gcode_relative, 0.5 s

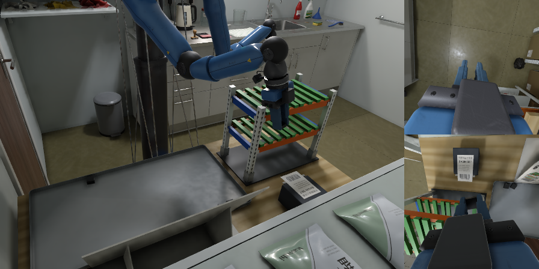R 724 -119 290, 26 11 -96, -5 -99 -12, 25. L 192 690 173, 10 38 -92, 95 -31 -3, 22. Base. Camera 1064 -825 730, -57 60 -56, 70 71 5

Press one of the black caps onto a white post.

T1 G91 G1 X-24.7 Y130.6 Z49.8 A-5.4 B-2.9 C28.7 S0.0
